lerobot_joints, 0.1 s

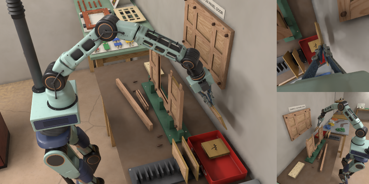R joints 15 43 -13 71 26 46 -131, 703 -223 1060, 41 1 -91, 91 6 41, 5. Torso joints 410. Base. Camera 199 -1180 1953, 14 77 -62, 98 -21 -5
{"j1.pos": 14.5, "j2.pos": 43.1, "j3.pos": -12.9, "j4.pos": 71.4, "j5.pos": 25.9, "j6.pos": 46.3, "j7.pos": -130.6, "grip.pos": 3, "t1.pos": 409.7, "forward.pos": 0.0, "left.pos": 0.0, "turn_left.pos": 0.0}

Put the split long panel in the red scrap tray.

{"j1.pos": 20.1, "j2.pos": 46.9, "j3.pos": -10.0, "j4.pos": 71.2, "j5.pos": 29.6, "j6.pos": 41.0, "j7.pos": -137.4, "grip.pos": 0, "t1.pos": 409.0, "forward.pos": -0.1, "left.pos": 0.0, "turn_left.pos": 0.0}
